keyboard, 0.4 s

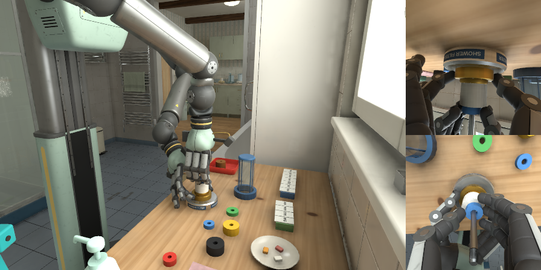R -5 299 663, 0 100 0, -38 0 -93, 24, tips 0 -21 145, 23 15 146, 0 21 148, -23 15 146. L -11 350 668, 53 62 -58, 74 0 67, 52, tips 0 37 144, 23 -78 145, 0 -33 146, -23 -78 145. Base. Camera 385, 0 25 97, 100 0 0

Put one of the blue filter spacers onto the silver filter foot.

R> r15 z11 thumb 0 -7 0 index 0 9 1 middle 0 8 -1 ring 0 8 0 L> x15
